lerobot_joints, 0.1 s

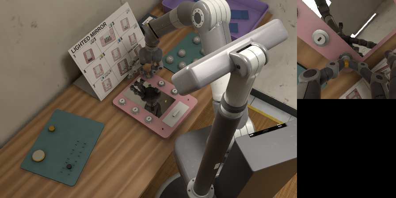R joints 3 42 17 99 -23 45 -69, 628 112 57, 3 8 -100, 26 96 8, 6, tips 0 -16 174, 30 96 176, 0 13 177, -30 95 176. Torso joints 735. Base. Camera -357 430 1270, 55 -18 -81, -31 -95 0
{"j1.pos": 3.5, "j2.pos": 42.4, "j3.pos": 16.8, "j4.pos": 98.6, "j5.pos": -23.5, "j6.pos": 44.6, "j7.pos": -68.6, "grip.pos": 4, "thumb_x.pos": 0.0, "thumb_y.pos": -15.7, "thumb_z.pos": 173.7, "index_x.pos": 30.3, "index_y.pos": 96.3, "index_z.pos": 176.0, "middle_x.pos": 0.0, "middle_y.pos": 13.3, "middle_z.pos": 176.5, "ring_x.pos": -30.3, "ring_y.pos": 94.6, "ring_z.pos": 176.1, "t1.pos": 734.8, "forward.pos": 0.0, "left.pos": 0.0, "turn_left.pos": 0.0}

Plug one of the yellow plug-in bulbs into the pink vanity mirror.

{"j1.pos": 3.3, "j2.pos": 43.7, "j3.pos": 16.6, "j4.pos": 98.2, "j5.pos": -23.5, "j6.pos": 44.2, "j7.pos": -68.4, "grip.pos": 0, "thumb_x.pos": 0.0, "thumb_y.pos": 3.9, "thumb_z.pos": 165.5, "index_x.pos": 30.3, "index_y.pos": 96.0, "index_z.pos": 176.1, "middle_x.pos": 0.0, "middle_y.pos": -19.7, "middle_z.pos": 159.6, "ring_x.pos": -30.3, "ring_y.pos": 94.0, "ring_z.pos": 176.3, "t1.pos": 733.4, "forward.pos": 0.1, "left.pos": 0.0, "turn_left.pos": 0.0}
